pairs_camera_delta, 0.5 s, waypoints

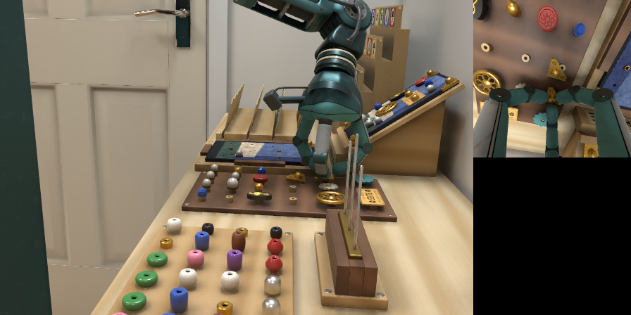R 140 28 785, -1 96 27, 35 -25 90, 17, tips 0 -17 137, 14 8 136, -14 8 136. Base. Camera 248, 2 -96 -27

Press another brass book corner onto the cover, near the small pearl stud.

position x=+1 y=+2 z=+1 grip=-9 thumb thumb_x=+0 thumb_y=+5 thumb_z=+0 index index_x=-4 index_y=-2 index_z=+0 middle middle_x=+4 middle_y=-2 middle_z=+0 | base forward=+0 left=+0 turn_left=+0.0
